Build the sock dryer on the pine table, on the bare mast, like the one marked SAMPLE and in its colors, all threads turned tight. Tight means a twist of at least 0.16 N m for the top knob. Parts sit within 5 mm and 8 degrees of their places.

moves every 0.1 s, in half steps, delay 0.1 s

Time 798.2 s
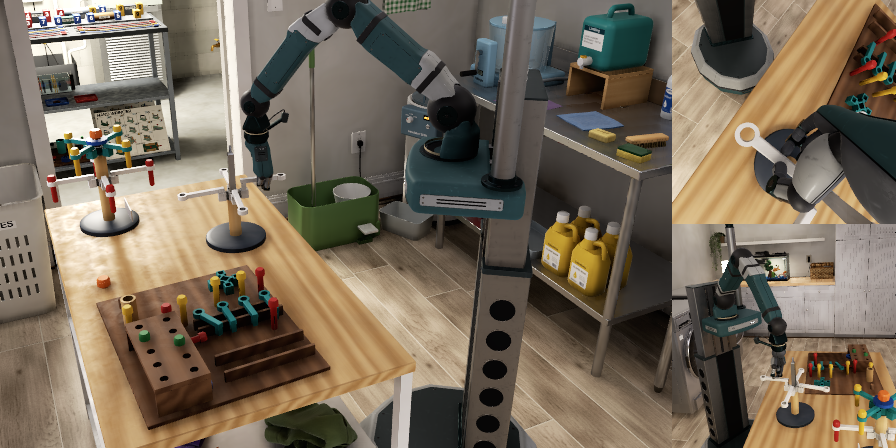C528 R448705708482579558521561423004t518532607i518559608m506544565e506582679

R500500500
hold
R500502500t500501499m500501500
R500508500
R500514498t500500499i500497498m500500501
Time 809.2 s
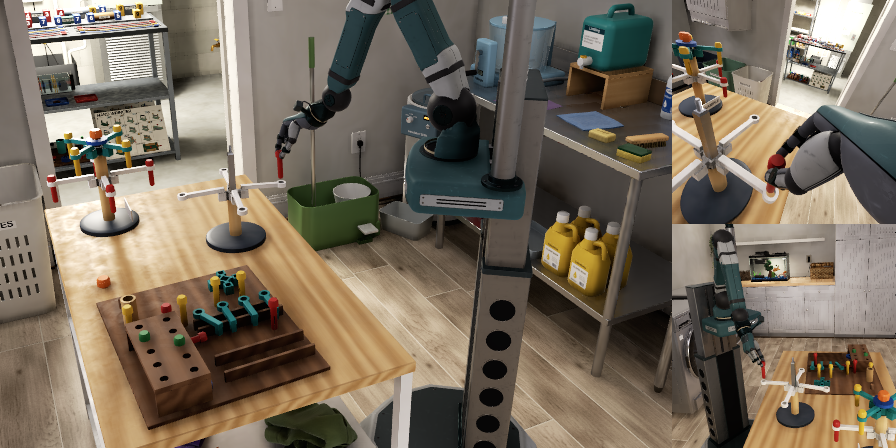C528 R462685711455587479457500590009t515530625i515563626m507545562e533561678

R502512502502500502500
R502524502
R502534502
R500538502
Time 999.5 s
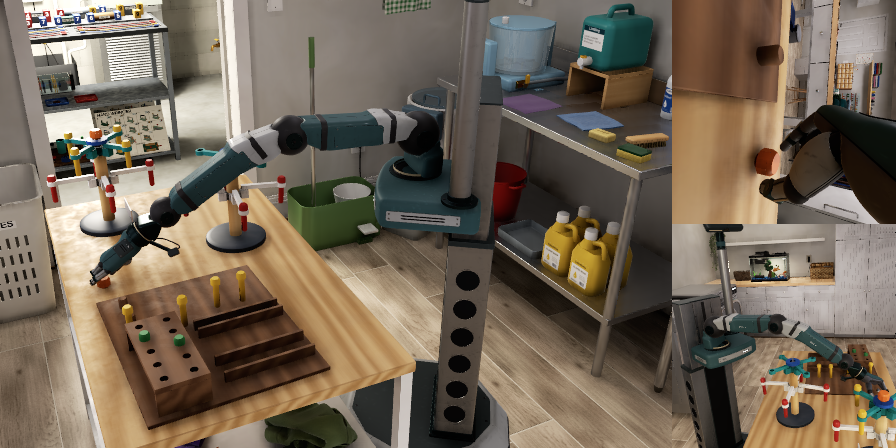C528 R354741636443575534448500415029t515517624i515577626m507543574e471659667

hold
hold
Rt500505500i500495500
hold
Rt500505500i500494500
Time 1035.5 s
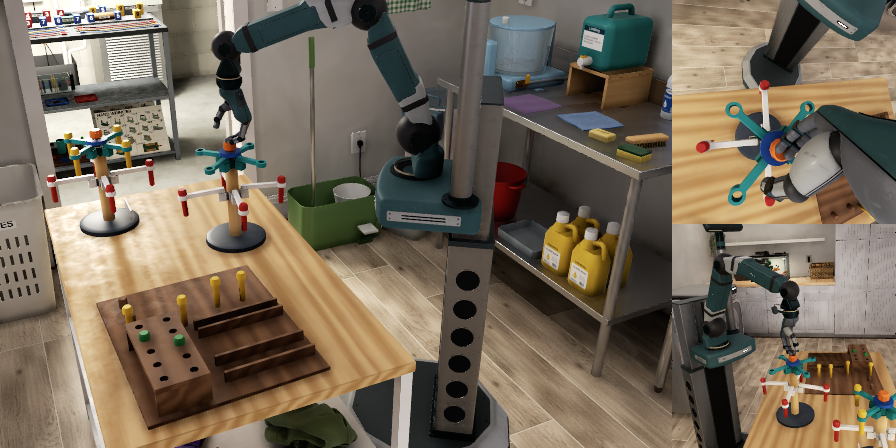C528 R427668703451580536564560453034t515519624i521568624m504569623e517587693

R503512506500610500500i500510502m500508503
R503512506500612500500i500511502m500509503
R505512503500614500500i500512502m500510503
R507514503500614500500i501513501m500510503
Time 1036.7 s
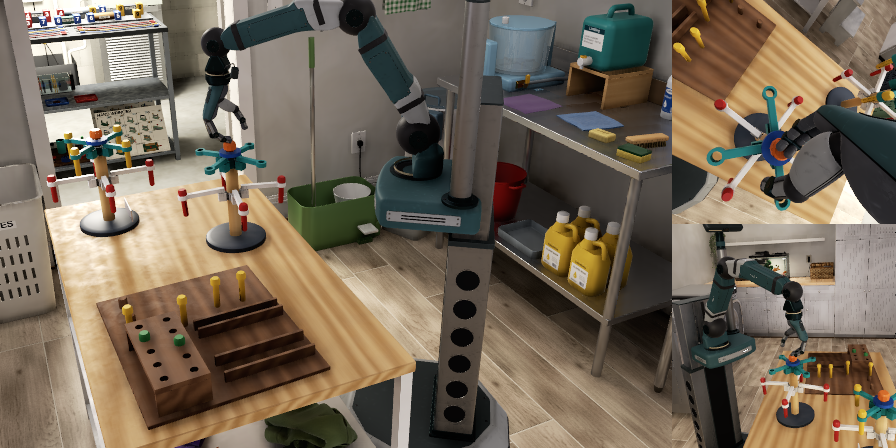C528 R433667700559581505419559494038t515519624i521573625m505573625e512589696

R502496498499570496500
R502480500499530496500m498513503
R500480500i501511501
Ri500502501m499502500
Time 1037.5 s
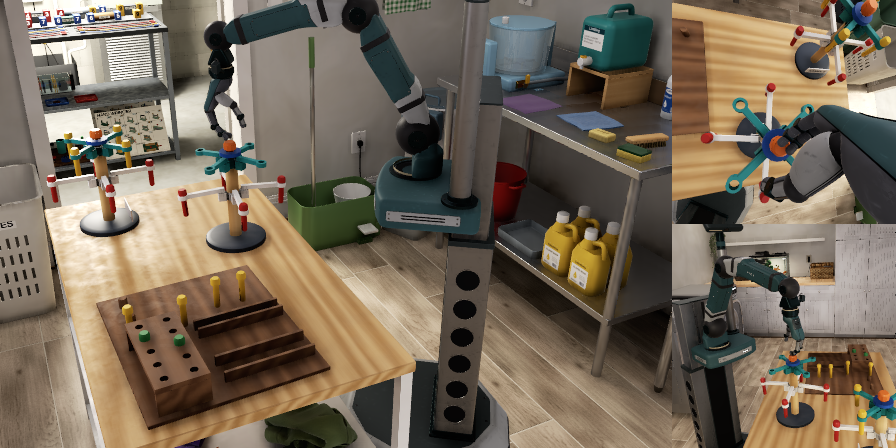C528 R433663699557580480425560527043t515519624i521577626m504577626e514589696

R500500500500496502500
R498500500502486512500
R498500500504476524500
R498500500506464535500
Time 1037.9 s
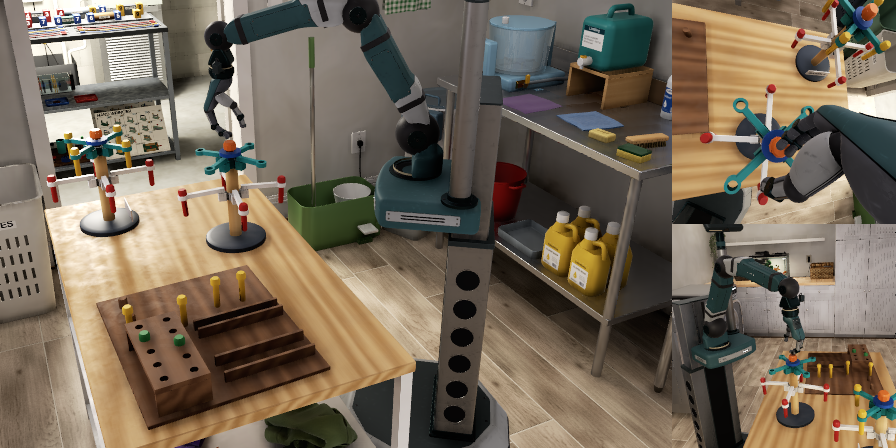C528 R432664699553583484420556522041t515519624i521574626m504575626e517587696

R498500500512454545500
R498502498516450548500
R498504498520452547500
R498508500522456547500
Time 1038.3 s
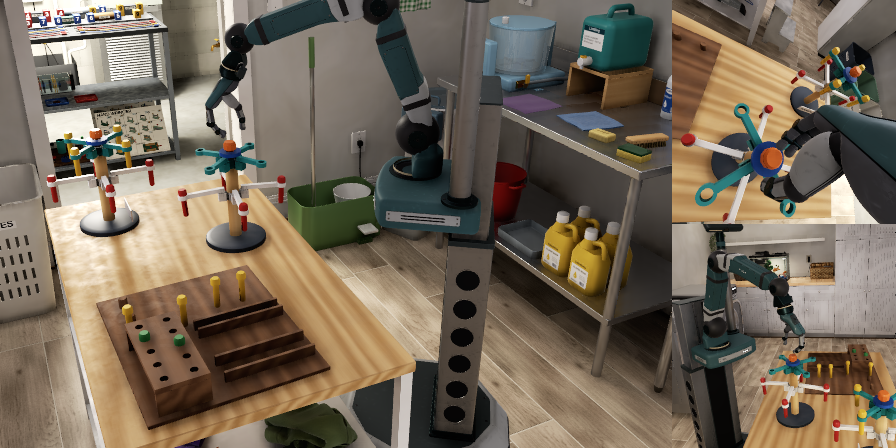C528 R431664700527596506404527497040t515519624i521574625m504575626e531582694

R498512500524462543500
R498518500520472533500
R498520498514482522500
R498514498508490511500
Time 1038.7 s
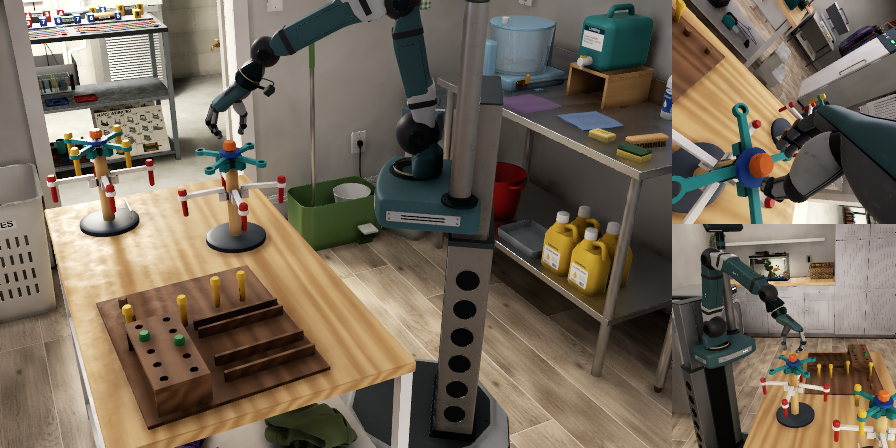C528 R429667700496597524403503475040t515519624i521574625m504575626e539580693

hold
R500500500
hold
Ri500501500
Rt500496501i499506501m500494497
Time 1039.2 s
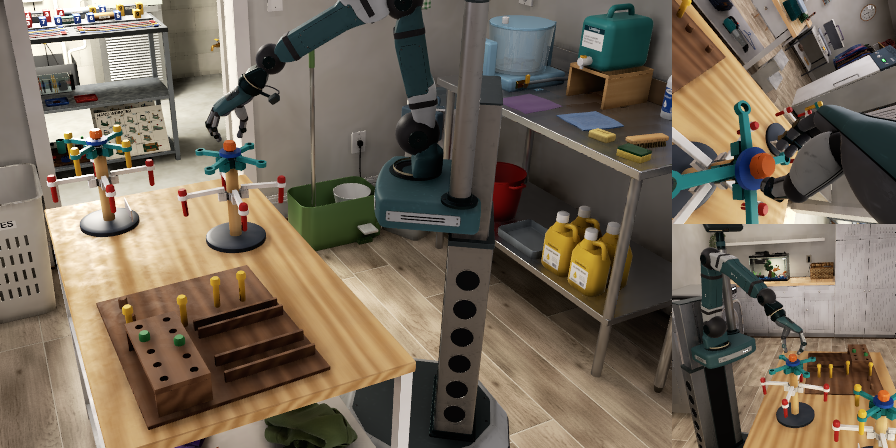C528 R429668700493596526404501472040t515519624i521574626m504575626e540580693

Rt500486502i497517502m500481484
Rt500480501i495522500m501471466
Rt500479499i495520498m502477460
Rt501485498i497512497m502490468
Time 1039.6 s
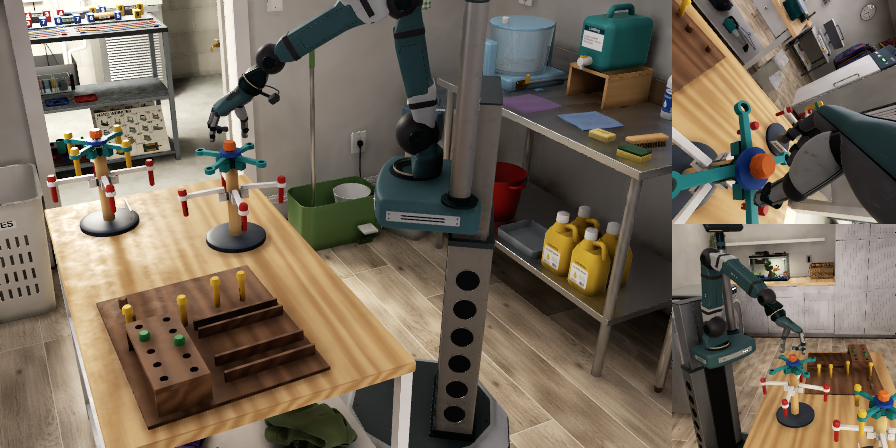C528 R429668700493596526404501472057t515499626i517598626m505545591e540580693

Rt500489497i499508497m501498487
Rm500500494
Ri500503499m500500497
hold
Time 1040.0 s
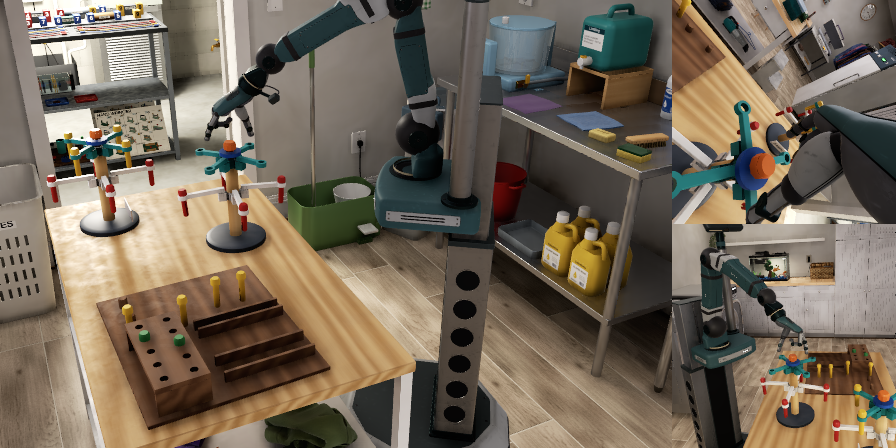C528 R429668700493596526404501472071t515488623i516606623m506543575e540580693

hold
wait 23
R500514502t500510502i499490502
R500528502t500517502i499481502
R498532500t500516501i500483501
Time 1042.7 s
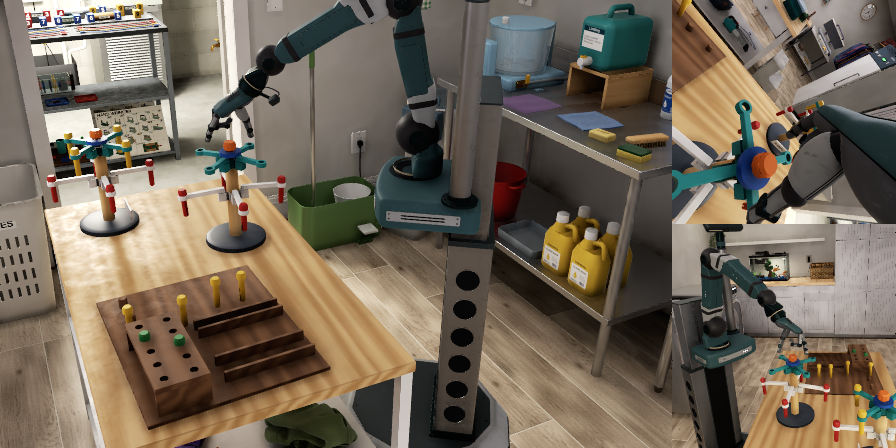C528 R429671701493596526404501472057t515497625i515595625m506543575e538580694

R500526500t500511500i500488500
R500514500t500511500i500488500
Rt500506500i500494500
Rt500505500i500495500
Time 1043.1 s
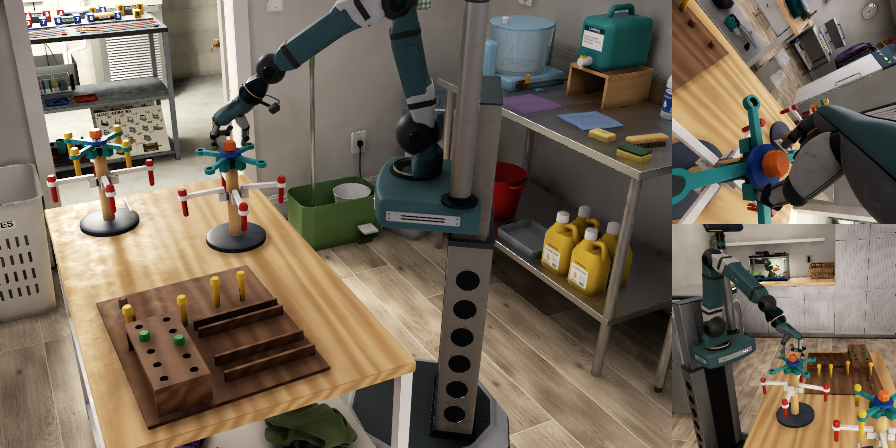C528 R429675701493596526404501472035t515511625i515579625m506543575e536580694

R500500500t500503500i500495500
hold
Rt500503500i500495500
Rt500504500i500495500
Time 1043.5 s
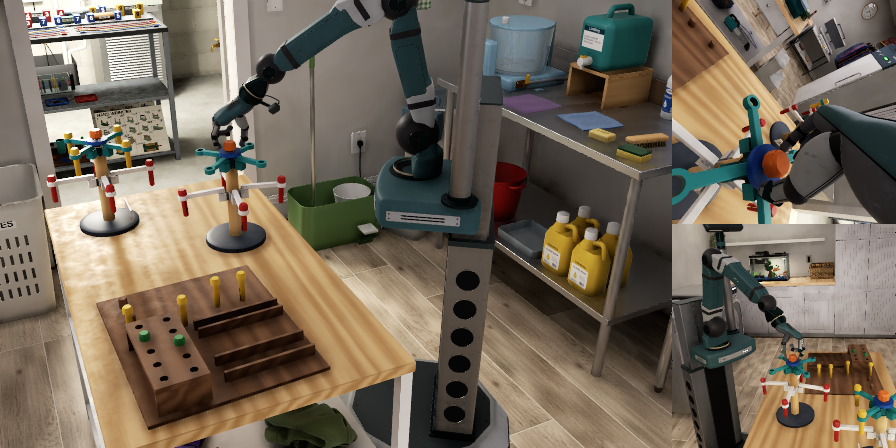C528 R429675701493596526404501472029t515514625i515574625m506543574e536580694

Rt500504500i500495500
Rt500505500i500495500
Rt500505500i500495500
Rt500505500i500495500
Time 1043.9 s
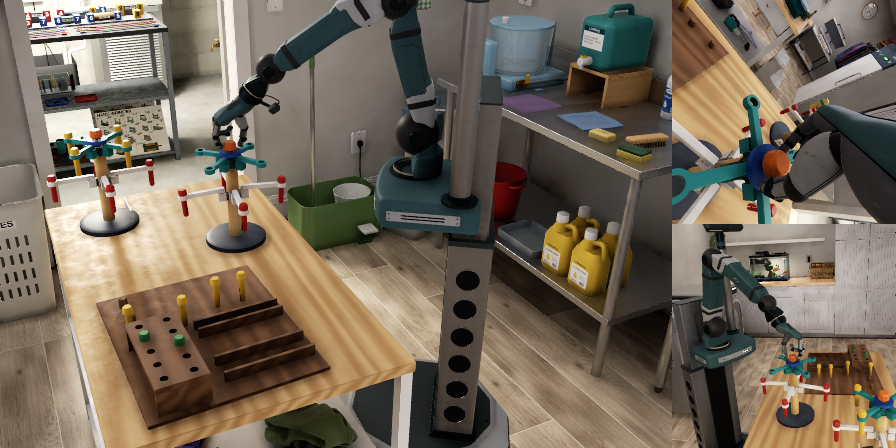C528 R429675700493596526404501472021t515520625i515569626m506543574e536580694

Rt500505500i500500499
Rt500506500i500501500
Rt500506500
Rt500507498i501491498m500500499
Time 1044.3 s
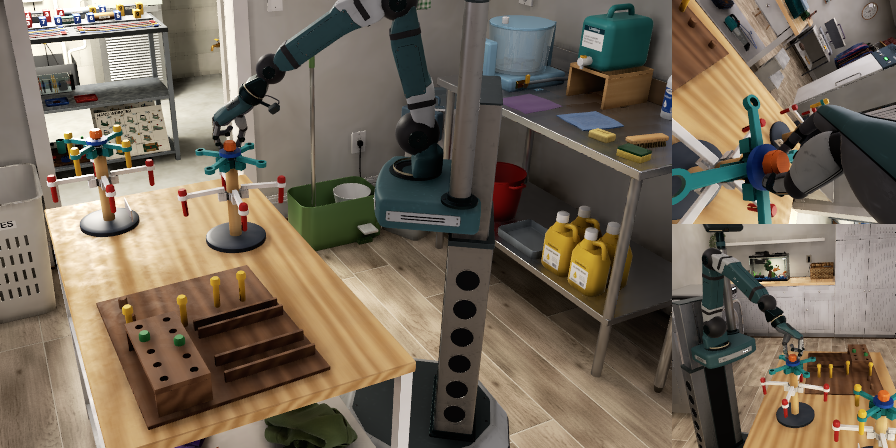C528 R429675701493596526404501472017t515525625i515570626m506543574e537580694

Rt501513496i502483495m500500497
Rt502520494i503477493
Rt502517495i503482495m500500497
Rt502515496i502485496m500500497
Rt502517495i502483495m500500497
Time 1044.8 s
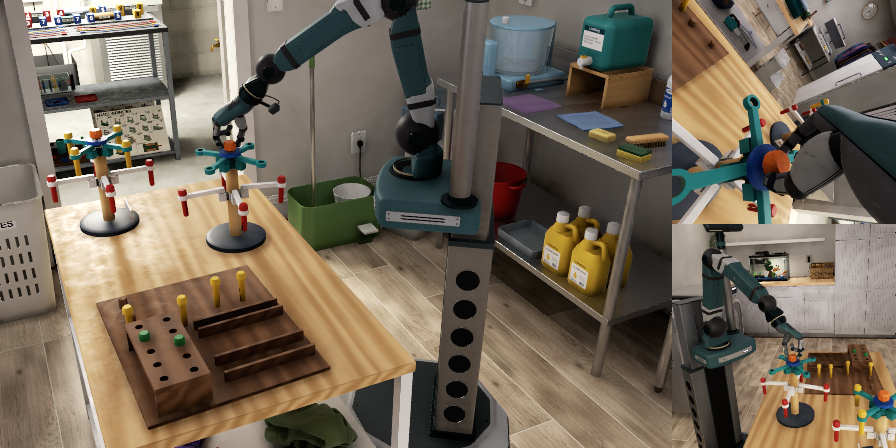C528 R429675700493596526404501472015t515525624i516567625m507543571e536580694

Rt501510498i501489498m500500497
Rt501509498i501490498m500500497
R500500502498502500500t502513497i502487497m500500497
R500502502492512499500t502509498i501491498m500500497
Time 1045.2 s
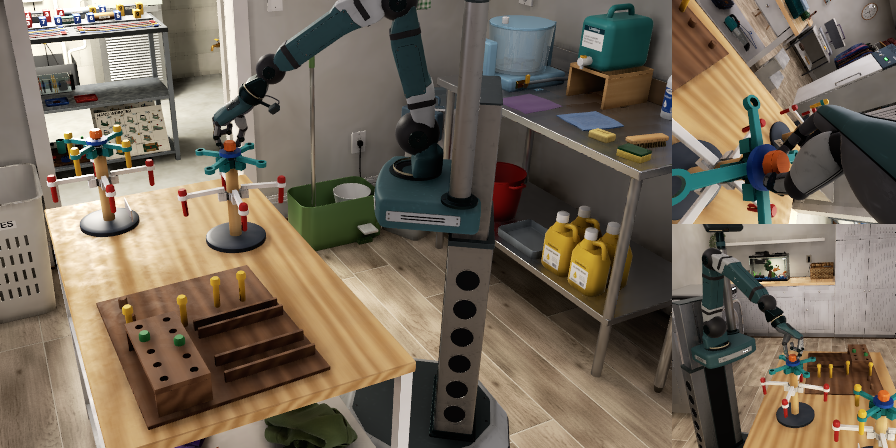C528 R429675700493596526404500472015t515525624i515567625m507543566e536580694

R499504504485520497500t502510498i501490497m500500497
R499504504481526495500t503512497i502488496m500501498
R499502506479530496500t504514497i502486496
R499502506477532498500t505517496i502484496m500501499
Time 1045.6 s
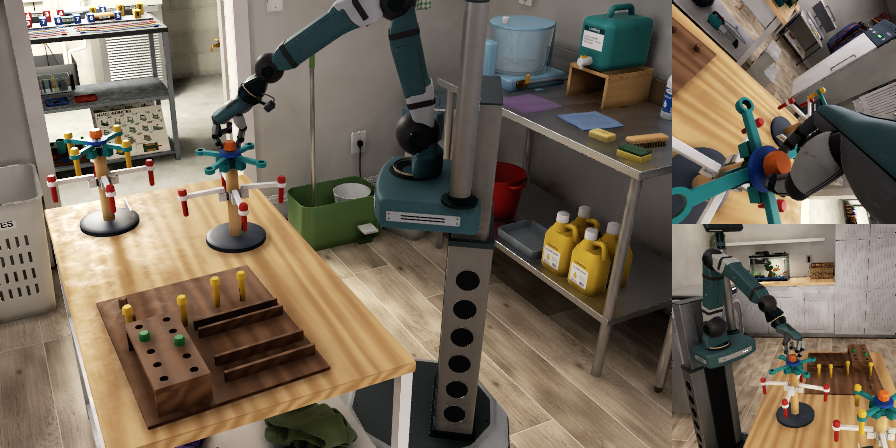C528 R429675700498599514401500489016t513524624i516567625m507544563e535581694

R501502506477532498500t506519495i502483495
R501502506478532500500t506521494i502481494
R501504508480532500500t507521494
R503502508480532501500t509521494
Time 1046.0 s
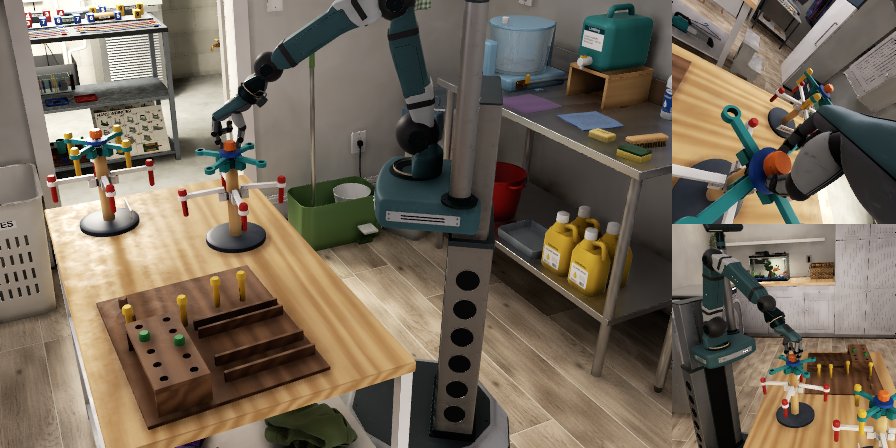C528 R429675701500600499401500511016t511525624i515567625m507545563e535581694

R503504508478532504500
R503504508479532506500
R505504505479532506500
R503504504479530506500
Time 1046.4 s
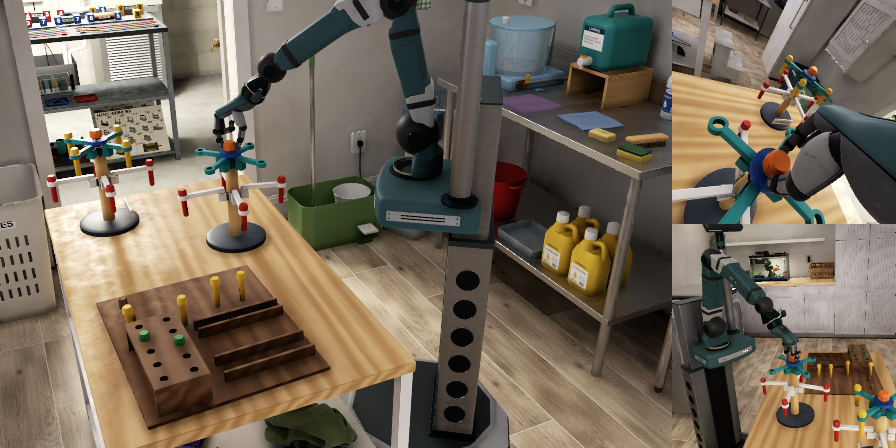C528 R429675701494599484406500533015t509526623i515567625m507545563e537580695

R503504504479530508500t512520495
R505504505477530510500
R505504505478530512500t515520495
R505504505478528514500
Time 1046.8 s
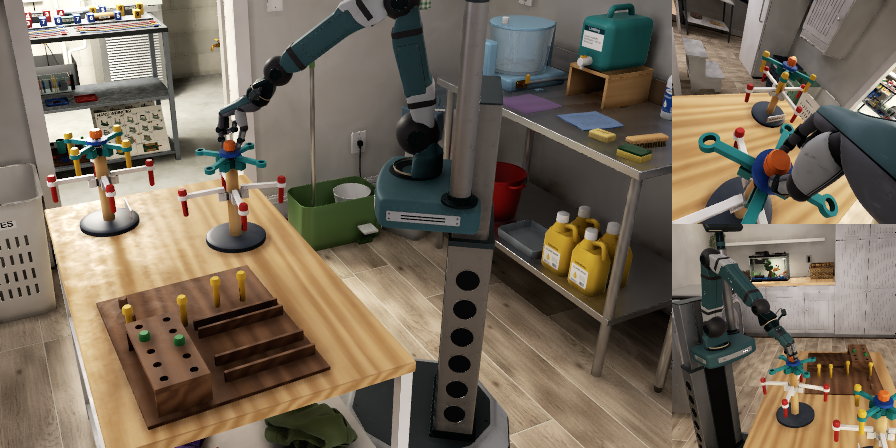C528 R429675701483594472414500552014t513526624i515567625m507545563e539580694

R507504505478528514500
R507504505478526514500
R505504505482522513500
R505504505490514510500
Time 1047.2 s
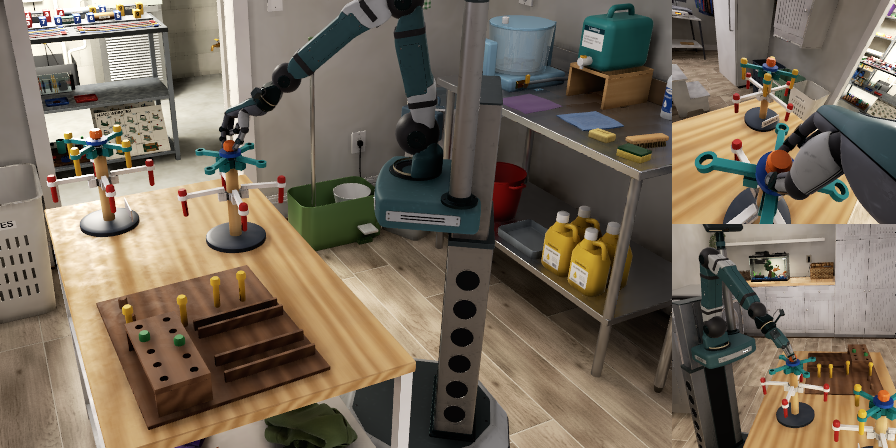C528 R429675701468587463424500565014t513527624i515567625m507545563e541580694

hold
hold
R503504506493508505500
R505504505488514510500
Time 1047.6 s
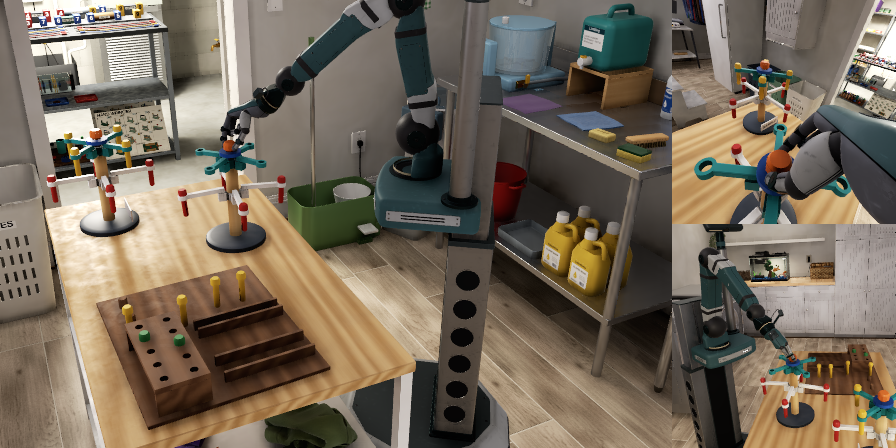C528 R429675701463585461427500568014t513527624i515567625m507545563e541580694

R505504505484516513500
R505504505486514513500
R505504505492510510500
hold
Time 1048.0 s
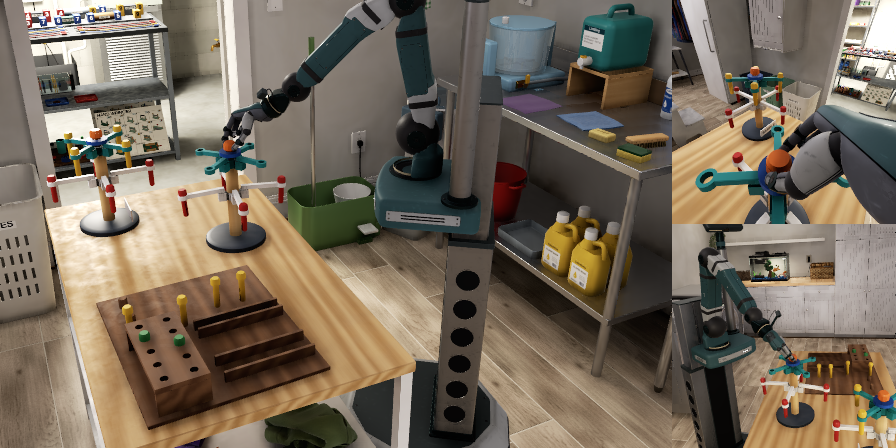C528 R429676701453577458433500574014t514527624i515567625m507545563e542580694

hold
Rt508514496i502486496
Rt503505499i501495499
Rt500499500i500501500
Rt499497500i499503500
Rt499495500i499504500
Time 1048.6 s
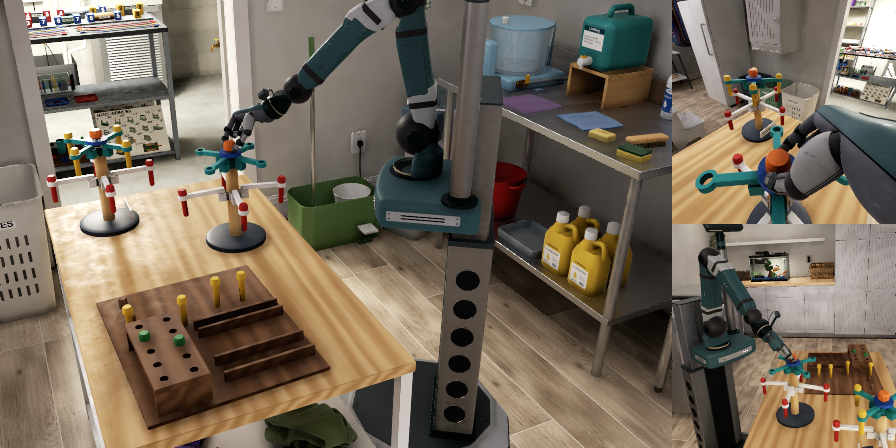C528 R430676701452577458433500575017t514525624i515570625m507545563e542580694

Rt501488500i500511500m500499505
Rt501490501i500509500m500498507
Ri500505500m500498507
Rt501498500m500500506
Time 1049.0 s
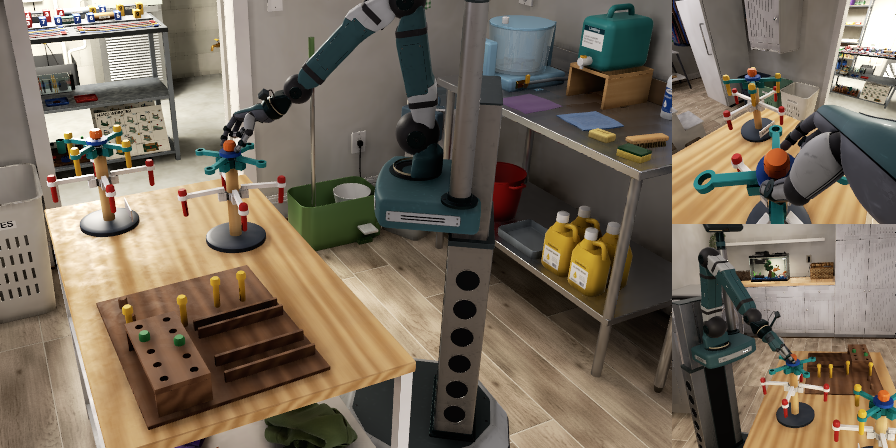C528 R430676702452577458434500575032t514514625i515579625m507543569e542580694

Rt501500500
Rm500501503
hold
hold
R500474500
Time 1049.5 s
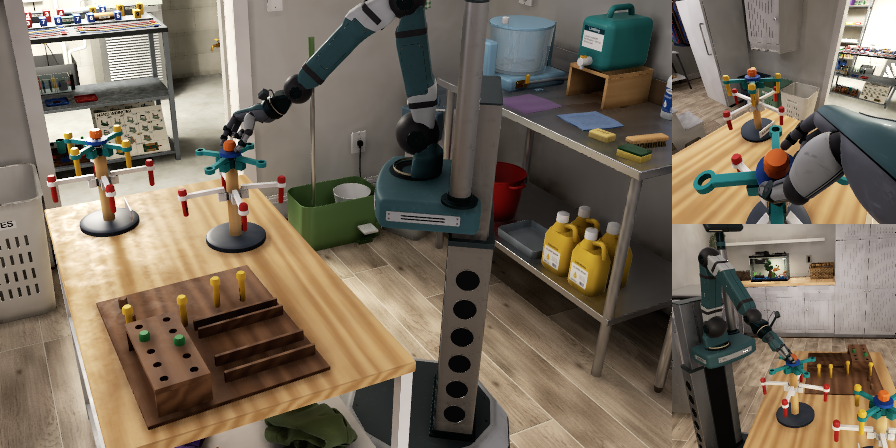C528 R430676702452577458434500575032t515514624i515579625m507544574e542580694

R499448496t500505500i500495500
R503438483506492497500
R504452467511482496500t500505500i500495500
R507490438521466494500t500501500i500498500
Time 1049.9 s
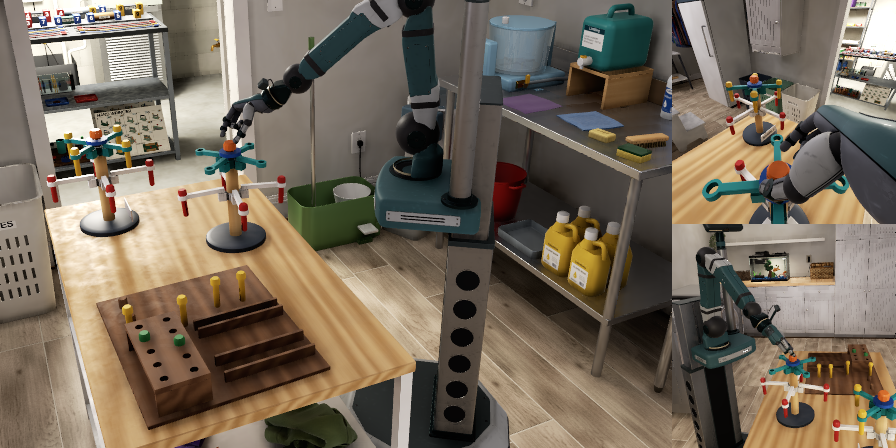C528 R430666699455579458431499572026t515518625i515575626m507544574e549579693

R510530409531452491500t501506499i501493499m500500499
R512554392535444490500t500502500i500498500m499500500
R513564386537440493500t500505499i500494499
R514568384538438495500t499499500i499502500m500500501
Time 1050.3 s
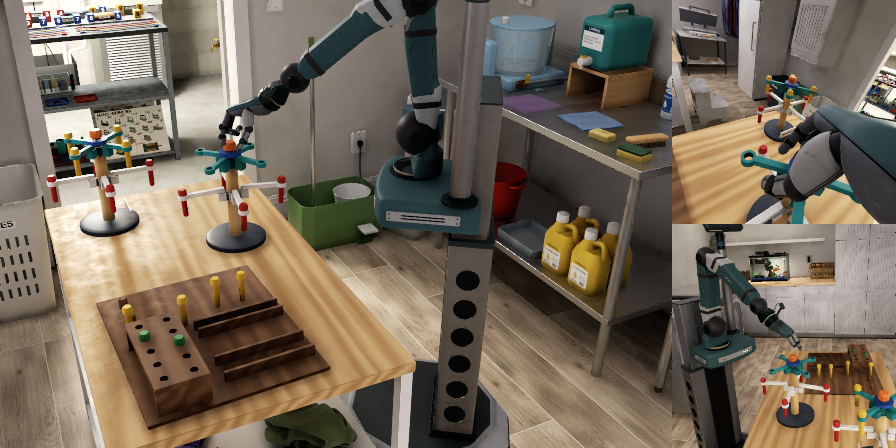C528 R433673682473590465411490544020t516522624i515571625m506543574e545579692

R516570382538436495500i500502500
R517572379536436498500
R519572377536434500500
R519572377535434502500
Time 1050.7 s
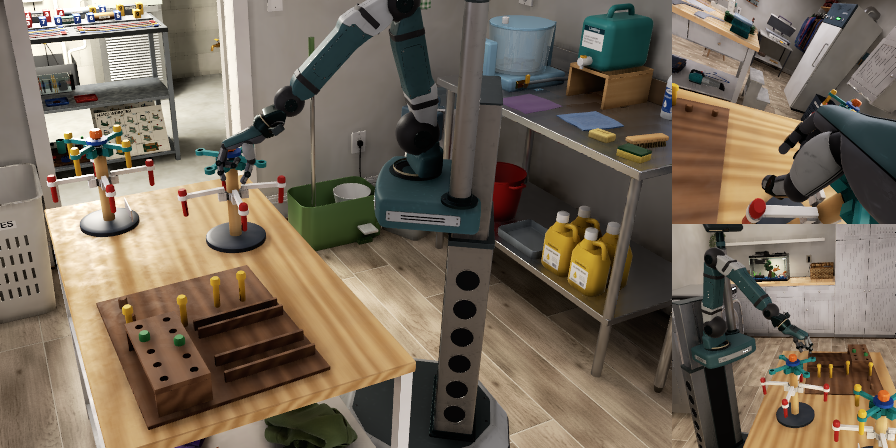C528 R436688659488598482401487496021t515521624i515572625m506543574e533581687

R521572379535434504500
R522572380534434506500
R522572382532436507500
R523572388530440507500
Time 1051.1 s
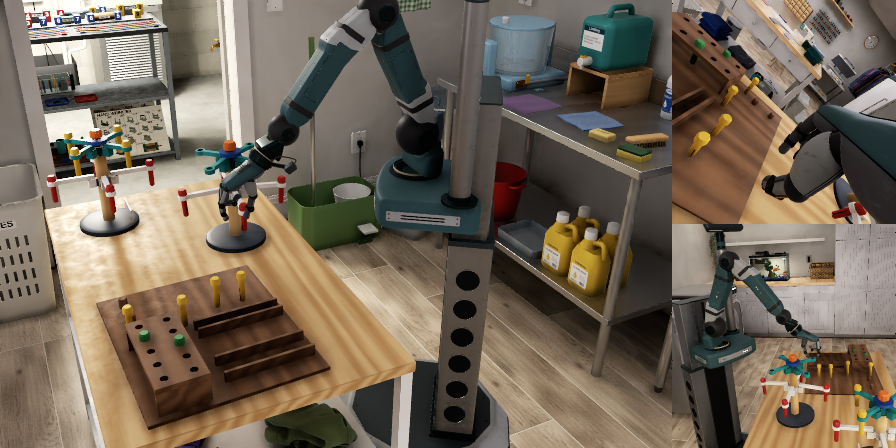C528 R440702637489599503415492449021t515521624i515572625m506544574e520587676

R521570399526446508500
R519562422519458507500
R513550447511472506500
R509530472505486503500
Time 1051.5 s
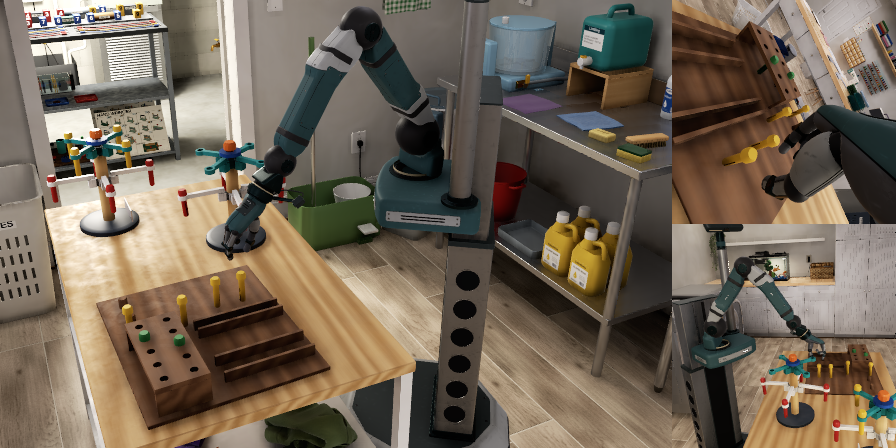C528 R443716619481597515438500422021t515521624i515572625m506544574e512594665

hold
hold
hold
hold
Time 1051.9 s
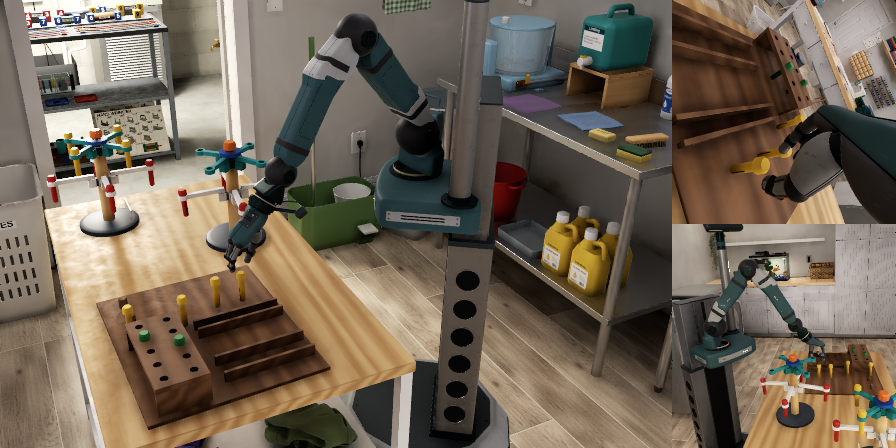C528 R444718617479597515440500420021t515521624i515572625m506544574e512595664

hold
R500514500
R502530498
R500534498
R500528500
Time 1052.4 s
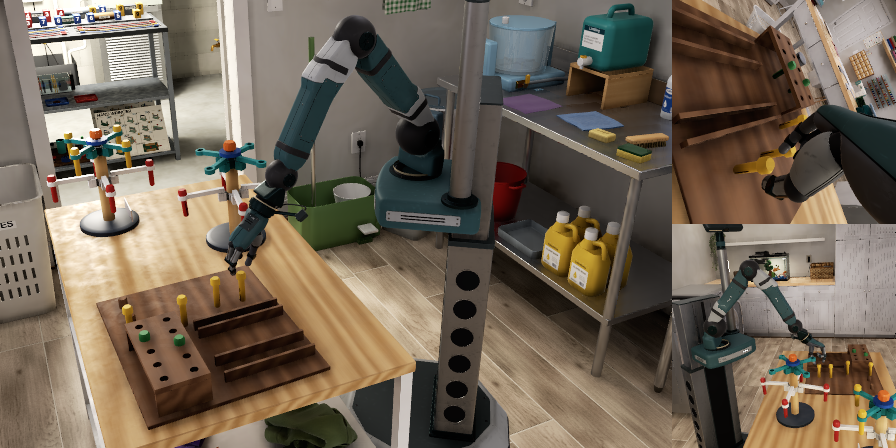C528 R444722617480597515440500420021t515521624i515572625m506544574e509598662

R500516502
hold
hold
Rt500505500i499496500
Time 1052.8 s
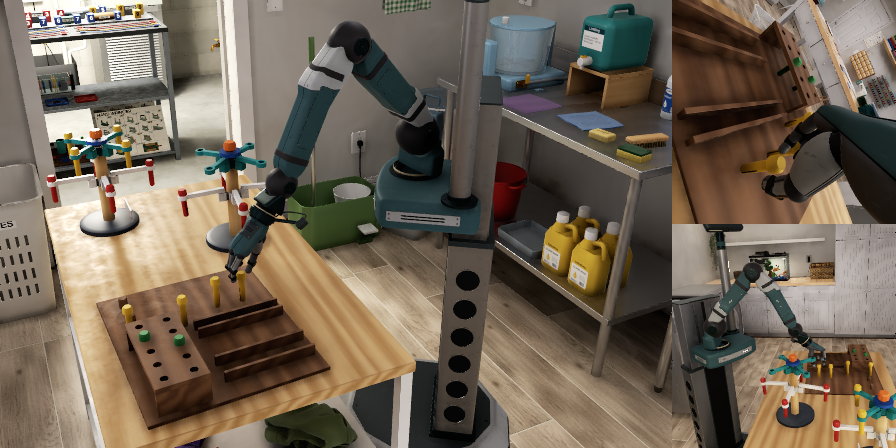C528 R444725617479597515440500420021t515521624i515572625m506544574e508599661

hold
Ri500496500
Rt500504500i500495500
hold
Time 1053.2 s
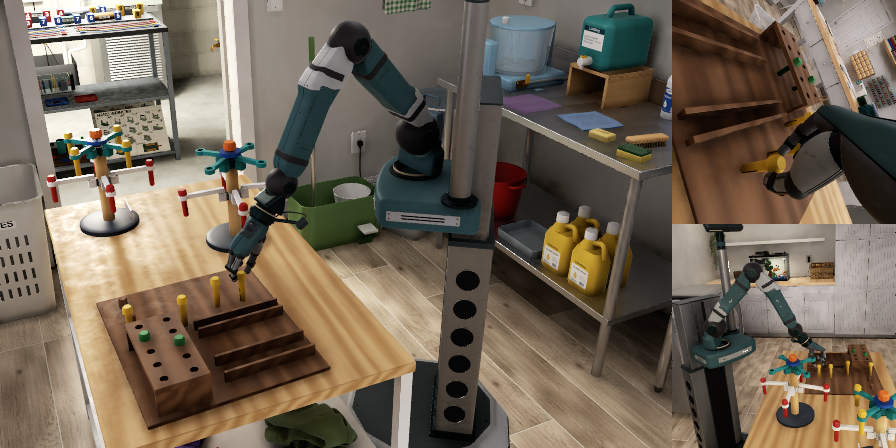C528 R444725617479597515440500420014t515526624i515567625m506543574e508599661

Rt500503500i500495500
Rt500503500i501495500
Rt500501500i500499500
Rt500503499i500497499m500500499
Rt501507498i501493498m500500497
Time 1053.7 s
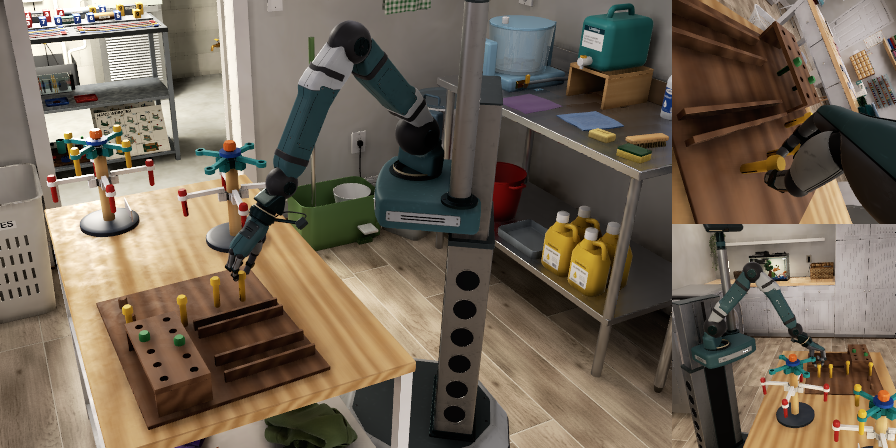C528 R444725617479597515440500420010t515528624i515564626m506543574e508599661

hold
Rt500507498i501492498m500500497
Rm500500497
Rm500500497
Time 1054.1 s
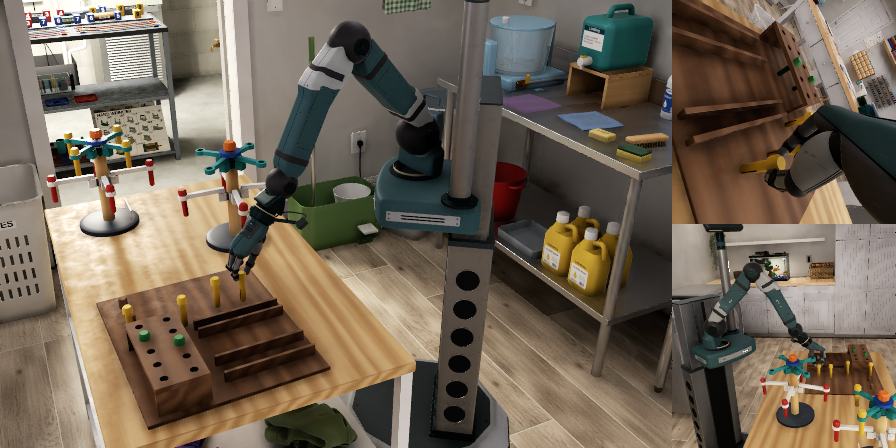C528 R444725617479597515440500420009t515529624i515563625m507544570e508599661

Rm500500497
R500496500
R501478508m500500497
R501454520500502500500
R504432548500508500500m500500497
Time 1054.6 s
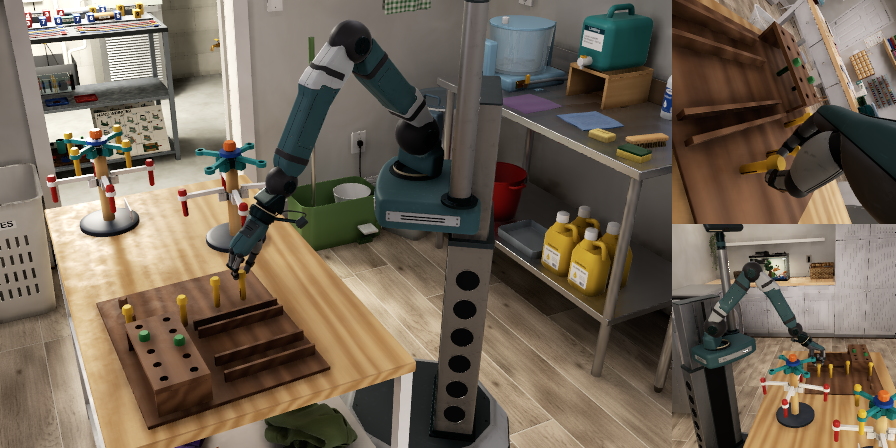C528 R444722618479597515440500420009t515529624i515563625m507544566e510596664

R507420574500514498500
R507414588500516498500t501507499m500501498
R506412592500518500500
R504410595500518500500
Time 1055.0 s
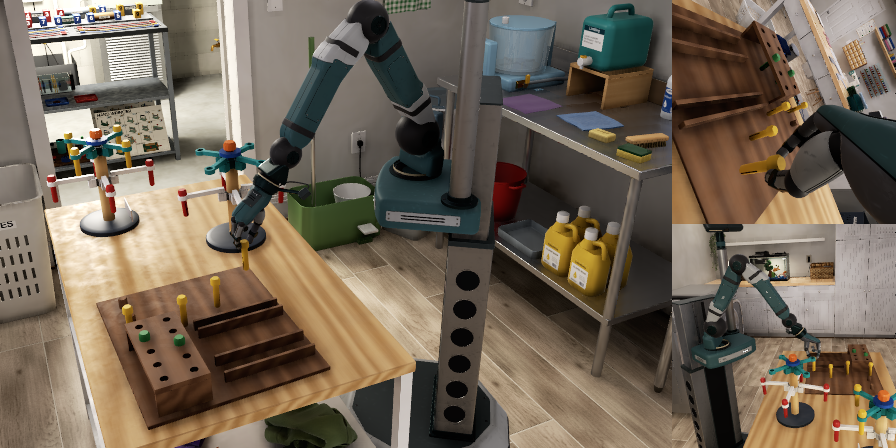C528 R446705633481597517433500426009t515529624i515563625m507545564e524585677

R505410597502520500500
R505410599502520498500
R505410599502522498500
R505412599502522500500
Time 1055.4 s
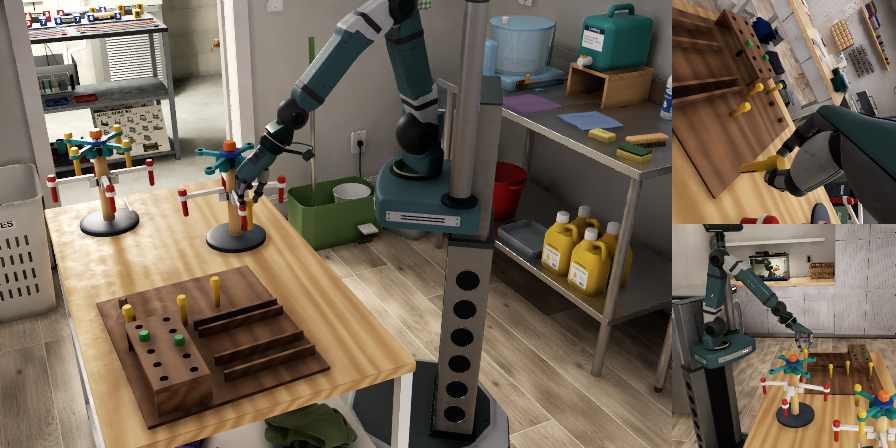C528 R447687652484597519423500436010t516529624i515563625m507545563e542580689

R505412599502524500500
R505414599502524500500
R505416599502524500500
R505424599502526500500
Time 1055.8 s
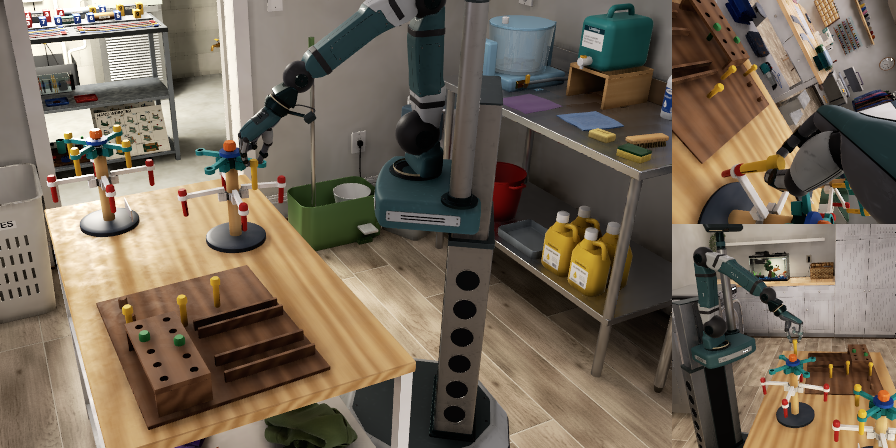C528 R449669671487597521414500450010t516529624i515563625m507545563e558579694

R505438597500526498500
R504474579502520498500
R501504555502514500500
R499514531
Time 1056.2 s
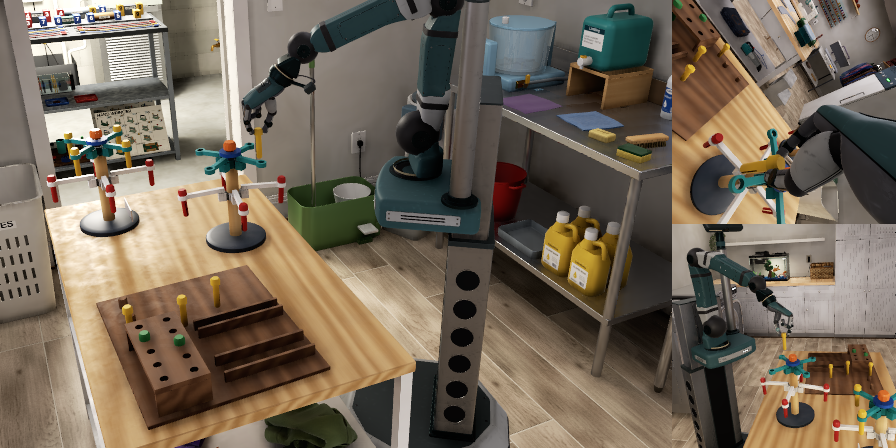C528 R451659687492597523407500464010t516529624i515563625m507545563e564580693

R498506514
hold
hold
R501512504
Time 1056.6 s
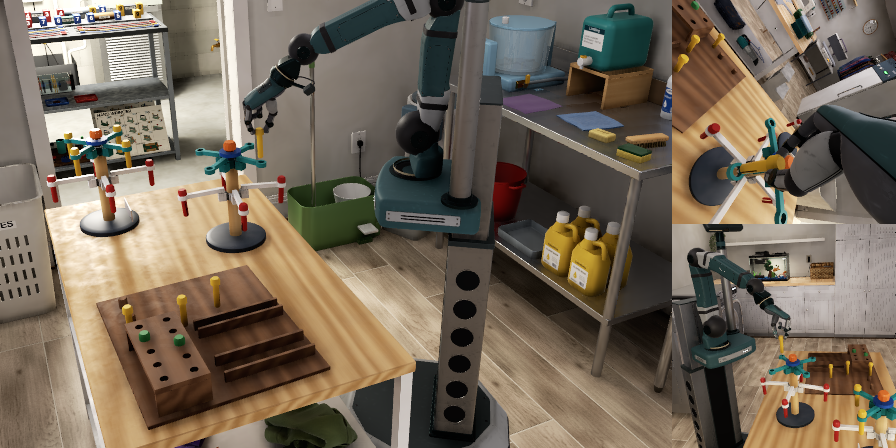C528 R450661689492597523406500466010t516529624i515563625m507545563e564580693

R501524506502500500500
R501532504
R500536502
R500546500
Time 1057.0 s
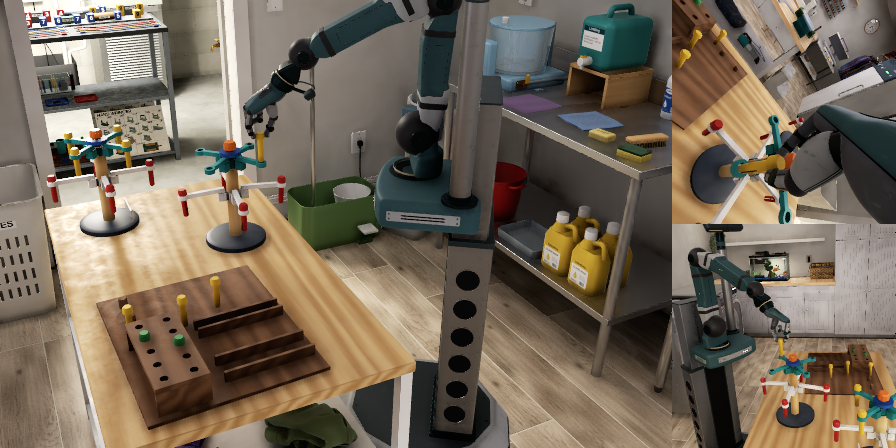C528 R450666690492597524406501465010t516529624i515563625m507545563e561579693

R500556502
R500558502
R500552500
R502532500
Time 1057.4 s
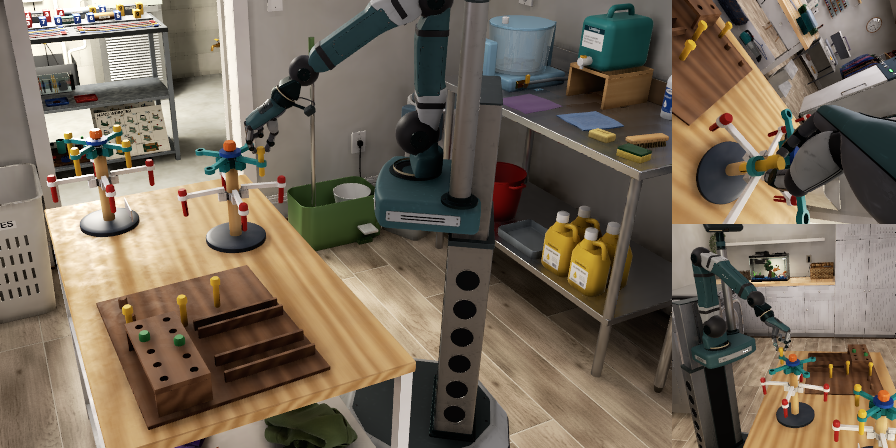C528 R451677690492597524406501466010t516529624i515563625m507545563e555579693

hold
hold
hold
Rt500506499i501495499m500500499
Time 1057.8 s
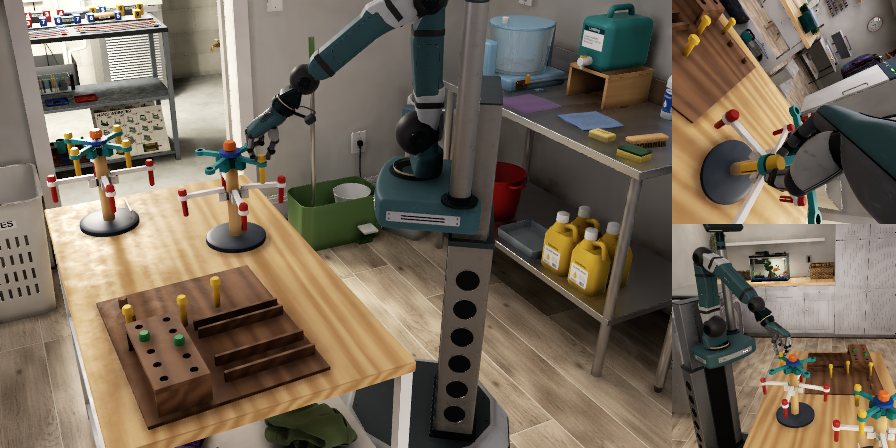C528 R451680690492597524406501466010t516529624i515563625m507545563e554579693

Rt500502500i500498500m500500499
Rt500499500i500501500m500500501
Rt500497500i500503500m500500501
Rt500495500i500505500
Rt500492500i500508500m500501503
